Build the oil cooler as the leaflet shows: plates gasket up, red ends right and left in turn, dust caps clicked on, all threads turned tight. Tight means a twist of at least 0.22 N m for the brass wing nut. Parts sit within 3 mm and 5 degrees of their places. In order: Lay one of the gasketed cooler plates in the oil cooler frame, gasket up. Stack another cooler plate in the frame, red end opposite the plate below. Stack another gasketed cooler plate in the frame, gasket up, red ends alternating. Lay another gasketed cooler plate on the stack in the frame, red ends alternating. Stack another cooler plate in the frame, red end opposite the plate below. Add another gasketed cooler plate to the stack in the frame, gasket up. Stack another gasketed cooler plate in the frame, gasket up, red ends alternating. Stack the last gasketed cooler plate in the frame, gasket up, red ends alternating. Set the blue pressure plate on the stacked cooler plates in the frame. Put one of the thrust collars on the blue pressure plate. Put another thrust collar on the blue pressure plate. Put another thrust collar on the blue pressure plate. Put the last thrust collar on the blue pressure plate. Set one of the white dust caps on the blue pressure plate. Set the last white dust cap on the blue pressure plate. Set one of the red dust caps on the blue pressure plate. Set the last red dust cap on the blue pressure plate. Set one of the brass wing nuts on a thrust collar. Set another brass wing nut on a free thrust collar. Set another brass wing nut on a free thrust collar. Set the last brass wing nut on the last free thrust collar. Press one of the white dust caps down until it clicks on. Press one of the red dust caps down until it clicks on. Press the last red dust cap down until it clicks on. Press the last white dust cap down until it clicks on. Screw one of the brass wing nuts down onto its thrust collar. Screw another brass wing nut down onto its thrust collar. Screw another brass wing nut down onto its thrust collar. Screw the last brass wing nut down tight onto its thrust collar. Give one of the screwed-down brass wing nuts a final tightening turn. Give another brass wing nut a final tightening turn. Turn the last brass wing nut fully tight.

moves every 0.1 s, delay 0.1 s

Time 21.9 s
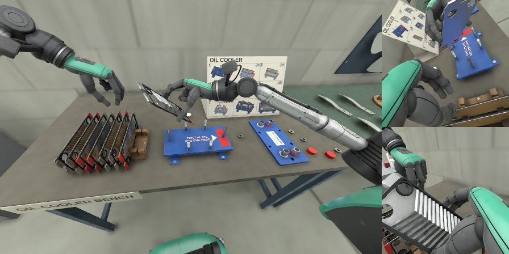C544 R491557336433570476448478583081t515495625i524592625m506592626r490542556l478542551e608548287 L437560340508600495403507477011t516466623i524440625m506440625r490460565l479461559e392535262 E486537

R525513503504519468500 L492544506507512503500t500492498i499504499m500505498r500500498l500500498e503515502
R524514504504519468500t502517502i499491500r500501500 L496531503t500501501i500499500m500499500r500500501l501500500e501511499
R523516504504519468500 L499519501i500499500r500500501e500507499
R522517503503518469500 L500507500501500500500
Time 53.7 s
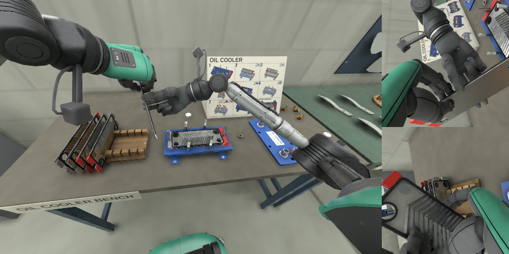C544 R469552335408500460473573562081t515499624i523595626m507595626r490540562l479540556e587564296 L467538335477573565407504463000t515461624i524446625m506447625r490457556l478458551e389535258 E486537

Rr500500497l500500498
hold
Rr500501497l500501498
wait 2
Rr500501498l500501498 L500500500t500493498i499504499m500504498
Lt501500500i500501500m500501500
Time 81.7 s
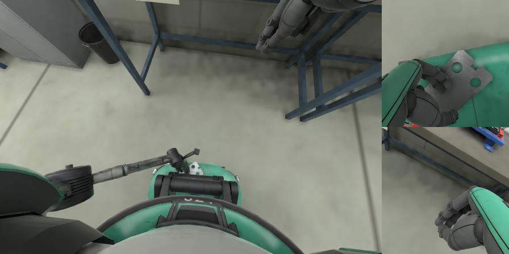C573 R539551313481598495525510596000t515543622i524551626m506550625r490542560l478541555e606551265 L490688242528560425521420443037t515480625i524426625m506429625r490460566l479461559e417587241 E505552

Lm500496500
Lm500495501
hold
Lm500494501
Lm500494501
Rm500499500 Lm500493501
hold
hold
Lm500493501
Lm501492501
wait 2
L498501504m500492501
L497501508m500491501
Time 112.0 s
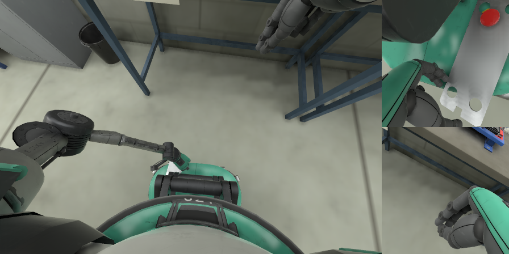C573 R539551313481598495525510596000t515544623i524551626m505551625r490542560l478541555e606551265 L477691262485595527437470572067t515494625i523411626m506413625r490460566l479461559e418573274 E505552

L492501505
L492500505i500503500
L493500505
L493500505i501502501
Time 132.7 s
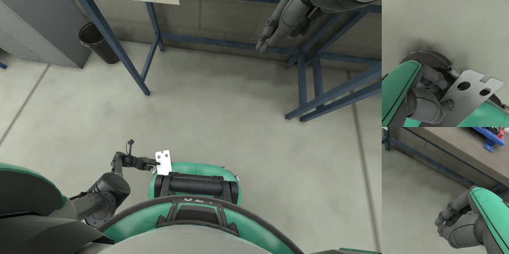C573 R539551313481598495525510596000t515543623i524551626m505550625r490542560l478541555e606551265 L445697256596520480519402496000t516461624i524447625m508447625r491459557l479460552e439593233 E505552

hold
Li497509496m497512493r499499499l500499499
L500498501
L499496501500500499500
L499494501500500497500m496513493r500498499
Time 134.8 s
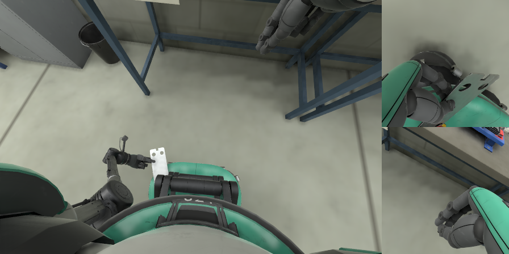C573 R539551313481598495525510596000t515543623i524551626m505550625r490542560l478541555e606551265 L437689259595526480527404502000t516461624i524448624m509448625r490457556l478458551e442593226 E505552

L486491506497499509500e498499485
L486491506497499509500i498505498m496514492e498498487
L487491505498500509500e498498489
Rt500501499 L487491505498500510500e497498488
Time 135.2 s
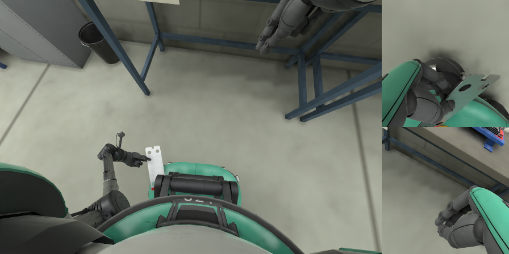C573 R539551313481598495525510596000t515543623i524551626m505550625r490542560l478541555e606551265 L431686261590538479540408506000t516462624i523448624m509448625r490457556l478458551e441593221 E505552

L487490506498499511500e495497485
L488489507499499511500e494496484
Rm500499500 L490488508500500511500e494495483
L491487508501500512500e494495482
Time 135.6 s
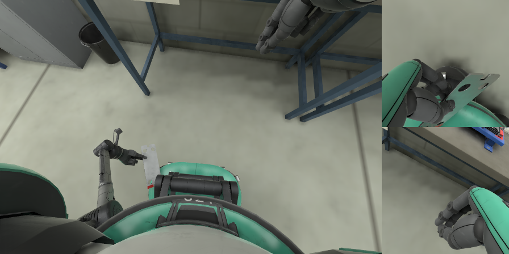C573 R539551313481598495525510596000t515543622i524551626m505550625r490542560l478541555e606551265 L426682264583552479555417507000t516462624i523448624m509448625r490457556l478458551e439591214 E505552

L492486509502499513500e494494481
Rm500498499 L492485509504500514500e494493480
L493484510505500515500e493492480
L495483510504500515500e492492482
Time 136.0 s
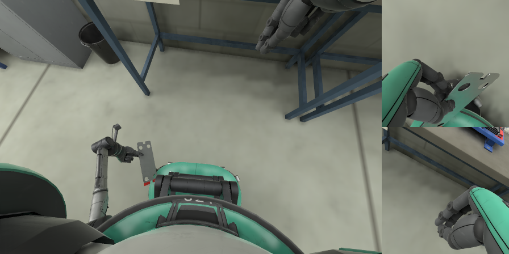C573 R539551313481598495525510596000t515543622i524551626m505550625r490542560l478541555e606551265 L422677268569570482571430503000t516461624i523447624m509448625r490457556l478458551e436588206 E505552

L495483511505500515500e491492484
L494484510505500515500e489492486
L495484510505500515500e488492488
Rt499502500 L495484511505500515500e487493491
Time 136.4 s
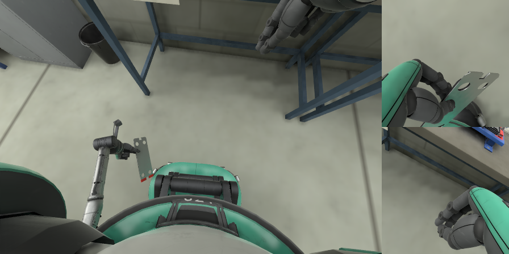C573 R539551313481598495525510596000t515543622i524551625m505550625r490542560l478541555e606551265 L419670273551585488585448499000t516461624i523447624m509448625r490457556l478458551e432585200 E505552

L496484511506500515500e486493493
L496483512506501514500e484493494
L497482513507502513500e487494496
L499482515508503511500e494496496
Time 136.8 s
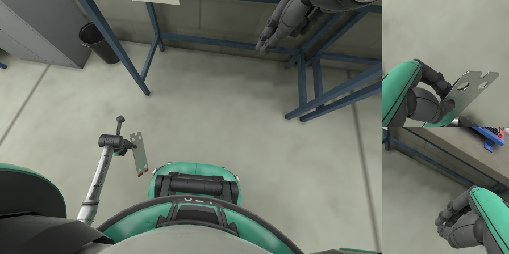C573 R539551313481598495525510596000t515543623i524551626m505550625r490542560l478541555e606551265 L416664279532595496594468494000t516461624i523447625m509448625r490457556l478458551e426582197 E505552

L500482517509504509500e499497496
L501481519511505508500e499498496
L502481521512507506500e497497495
L503481522513508505500e496496495
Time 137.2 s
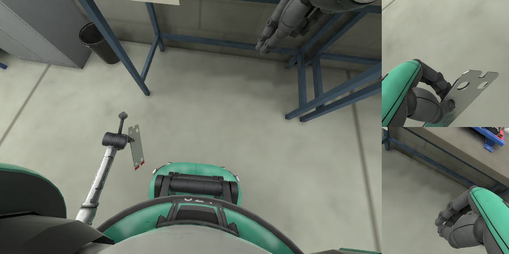C573 R539551313481598495525510596000t515543623i524551626m505550625r490542560l478541555e606551265 L416656287521597509597481483000t516461624i523447625m509449625r490457556l478458551e425581195 E505552

L504479523513509504500e495495496
L504479523514509504500e494496497
L504480523514509504500e498498497
L503483521512508503500e503499497
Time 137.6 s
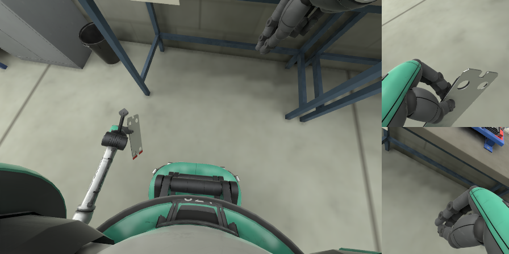C573 R539551313481598495525510596000t515543623i524551626m505550625r490542560l478541555e606551265 L418648297517595525594492467000t516461624i523447625m509449625r490457556l478458551e424580194 E505552

L503484518510507503500
L502487514508505502500
L501492508506504501500
Rt500501499 L500496504
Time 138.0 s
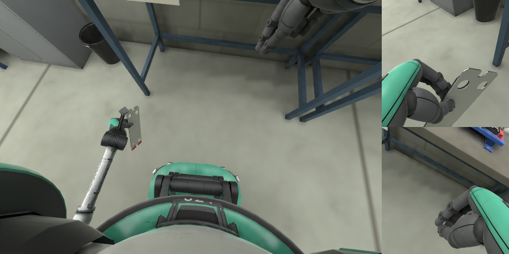C573 R539551313481598495525510596000t515543623i524551626m505550625r490542560l478541555e606551265 L419643304517592535591499459000t517461624i523447625m509449625r490457556l478458551e424580194 E505552

hold
Rm500499499
hold
hold
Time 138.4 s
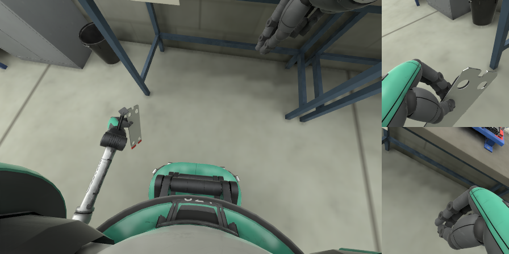C573 R539551313481598495525510596000t515543622i524551625m505550625r490542560l478541555e606551265 L419643304517592536591500458000t517461624i523447625m509449625r490457556l478458551e424579194 E505552

hold
hold
L499499499
hold
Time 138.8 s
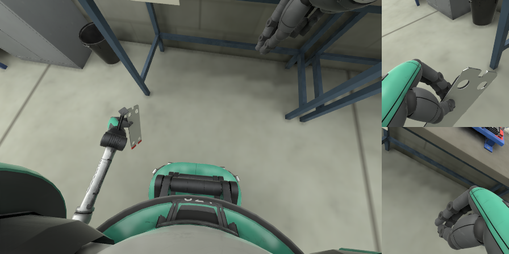C573 R539551313481598495525510596000t515543622i524551625m505550625r490542560l478541555e606551265 L419643304517592536591500459000t517461624i523447625m509449625r490457556l478458551e424579194 E505552

hold
Rt499502500
L501498501500501501500i499507497
L510492511500508502500
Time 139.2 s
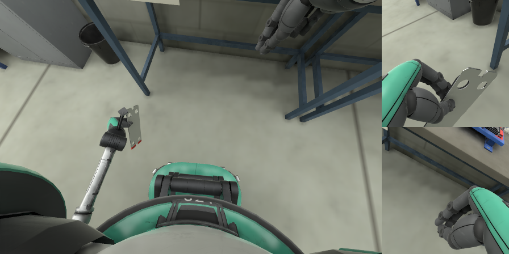C573 R539551313481598495525510596000t514543623i524551625m505551625r490542560l478541555e606551265 L419643304516592536591500458000t517461624i524447625m509449625r490457556l478458551e424579193 E505552

Rm500498499 L519484522500517503500
L525479528500522503500
L526478528499524503500e467499526
R502497501495504503500t500499500i500500499m500500499r500499501l501499501e503492503 L526478527499524503500e467497529
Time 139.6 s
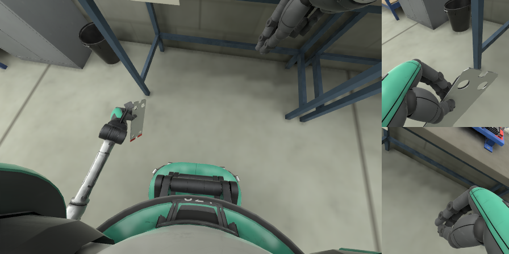C573 R539551313481598495525510596000t514543623i524551625m505551625r490542560l478541555e606551265 L428636315522593530575503434000t517461624i524447625m509449625r490457556l478458551e414580202 E505552

R505494503489509507500t499496500i500502499m500503500r500498503l501499503e506483504 L525477526500523503500e469495531
R507493504486512508500t499488501i501509500m501510501r500498504l501499504e508478503 L525474523500522503500e472493531
R507494503486513508500t499493501i500504501m500505501l500499504e509478502 L525472520500522503500e473492532
R507493503486513509500t500491501i500508501m501508501r500500502l500500502e509479500 L524470518500522502500e474490532
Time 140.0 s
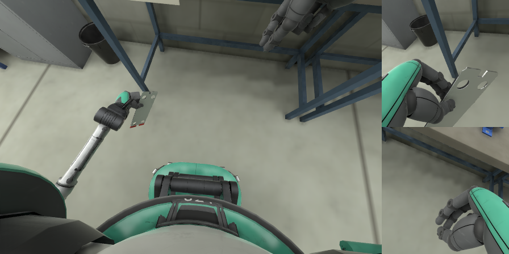C573 R541548314469593482537529588007t514535624i524557625m506558626r490539564l479539558e609543266 L439625324525594521550506413000t517461624i524447625m509449625r490457556l478458551e402577215 E505552

R507493503486513509500t501497500i499503500m500503500r500500502l500500501e509480499 L524467516500521501500e476488532
R507493503486512508500t501492500i500508499m501508499e508479498 L524464513500520501500e478486531
R507493502486512508500t501499500i500502500m500502500r500501501e508480497 L524462510500520501500e481485531
R506493502486513509500t500494500i500506500m500506500e508481496 L524461508500520501500e484485531
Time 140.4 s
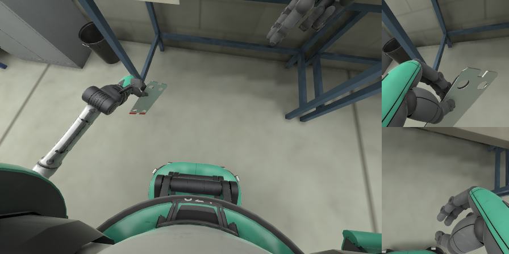C573 R543545314453584471547551572019t514529624i524563625m506564625r490540566l479539559e612534265 L450611330528595513522507403000t517461624i524447625m509449625r490457556l478458551e393572229 E505552

R505494502486513509500t501498500i500503500m500503500e507482495 L524459508500519500500e487485531
R505494503486512508500t500492501i500509500m500508500e506482496 L524459507500519500500e490486532
R504494503487512508500t500499501i500502500m500502500e505484496 L523459507500519500500
R503494503487512508500t500494500i500506500m500506500e504489497 L524460506500519500500
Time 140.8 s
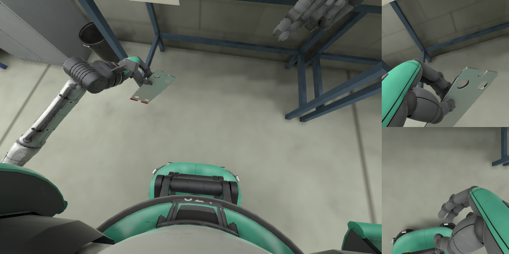C573 R544543315438570466551570550030t515524625i524570625m506570625r490540566l479539559e615527264 L460595332530595504494506400000t517461624i524447625m509449625r490457556l478458551e389567242 E505552

R502494502486512509500t500499500i500501500m500501500e503490497 L524459505500519500500
R501495502486513509500t500493500i500507500m500507500e501494499 L524460503500520501500
R500494502486513508500t500499500i500501500m500501500e500498500 L524460502501521501500
R498495501486512508500t500494500i500506500m500506500 L525461499501521500500
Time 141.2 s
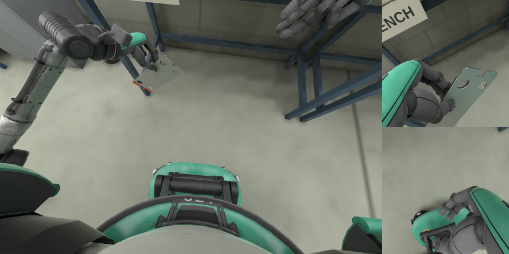C573 R544540317423554466548584525039t515520625i524574625m506574625r490540566l479539559e615525263 L470578334528596496465506407000t517461624i524447625m509449625r490457556l478458551e391563256 E505552

R497495501486512509500t500499500i500501500m500501500 L525461497501522500500
R496494502486512509500t500493500i500506500m500506500 L524462495501522501500
R496494502486512508500t501499500i500501500m500501500 L524462493501522501500
R494494501486512508500t501494500i500506500m500506500 L525463491501523500500
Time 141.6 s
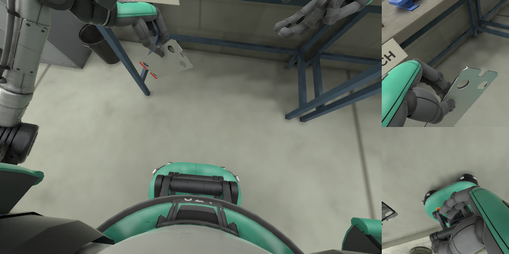C573 R542537318412538471539592499047t515516625i524578625m506578626r490540566l479539559e615526264 L481563331524596488437507423000t517461624i524447625m509449625r490457556l478458551e398561271 E505552

R493494501486513509500t500499500i500501500m500501500 L525463491501523500500
R493494501486513509500t500493500i500506500m500506500 L525463490501523501500
R493495501487512509500t500499500i500501500m500501500 L525463490502523501500
R492495501487512508500t500494500i500506500m500506500 L525463490502524501500
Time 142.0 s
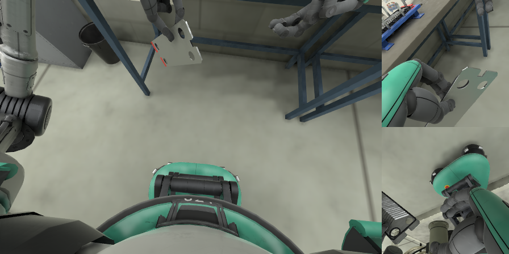C573 R539534319404521483525593474056t515511625i524582625m506583626r490540566l479539559e615528263 L491547327518597483415507448000t517461624i524447625m509449625r490457556l478458551e409555285 E505552

R491495501486513508500t500499500i500502500m500501500 L525464489501524501500
R491494501486513509500t500493500i500507500m500507500 L525463489501523501500
R491494500486512509500t500498500i500502500m500502500 L525463490501523500500
R491494500487511508500t500493500i500506500m500507500 L525464489501523500500
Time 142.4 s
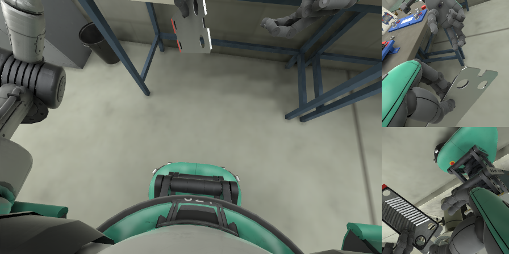C573 R535531320400507498507588452066t515507625i524588626m506588626r490540566l479539559e616530261 L501532322510597479402506481000t517461624i524447625m509449625r490457556l478458551e423546297 E505552

R492495501489510507500t500490500i500510500m500510500 L525465489501522501500e528465519
R495496500493507505500t500485499i499512500m500515499 L522468490502520501500e522462515
Rt500487499i500512500m500512500 L518472492502517500500e518464511
L514479494501513500500e514474506
